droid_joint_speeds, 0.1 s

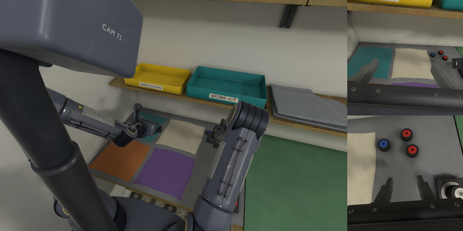R joints -6 49 -9 95 -86 11 79, 626 -193 70, 57 0 -82, 0 -100 0, 49. L joints -35 10 -4 138 -126 41 130, 452 105 282, 90 -6 -44, -7 -100 0, 110. Torso joints 467. Base. Camera -117 -180 819, 74 24 -62, 32 -95 1

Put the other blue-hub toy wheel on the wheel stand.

[0.10, 0.49, 0.34, -0.66, 0.45, 0.30, -0.50, 0.56, 0.01, 0.02, 0.00, 0.02, -0.04, 0.02, 0.05, 0.00, 0.008, 0.000, 0.000, 0.00]
